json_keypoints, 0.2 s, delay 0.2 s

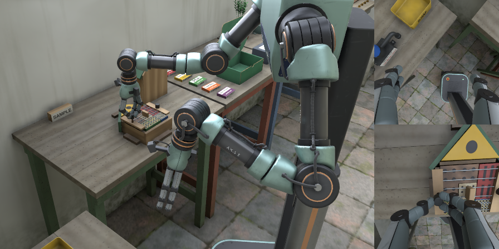R 582 -200 967, 0 0 -100, -59 -81 0, 7, tips 0 -12 144, 12 13 146, -12 11 146. L 386 313 1079, 25 0 -97, 0 -100 0, 126, tips 0 75 145, 12 -74 147, -12 -74 147. Base. Camera 309 1081 1801, 3 -83 -56, -100 -6 3
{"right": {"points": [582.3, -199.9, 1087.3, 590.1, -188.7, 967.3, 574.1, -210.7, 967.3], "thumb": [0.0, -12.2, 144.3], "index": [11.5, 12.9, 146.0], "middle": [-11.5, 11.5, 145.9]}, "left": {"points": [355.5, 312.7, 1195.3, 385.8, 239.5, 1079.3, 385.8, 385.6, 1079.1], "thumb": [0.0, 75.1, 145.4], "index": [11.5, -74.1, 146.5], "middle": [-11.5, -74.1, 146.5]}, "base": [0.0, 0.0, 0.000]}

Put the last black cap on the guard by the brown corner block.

{"right": {"points": [582.1, -200.4, 1086.2, 586.4, -193.9, 966.0, 574.7, -210.1, 966.4], "thumb": [0.0, 3.9, 136.4], "index": [11.5, -1.2, 140.0], "middle": [-11.5, -1.5, 140.0]}, "left": {"points": [355.4, 312.5, 1195.3, 385.7, 239.5, 1079.2, 385.8, 385.6, 1079.2]}}
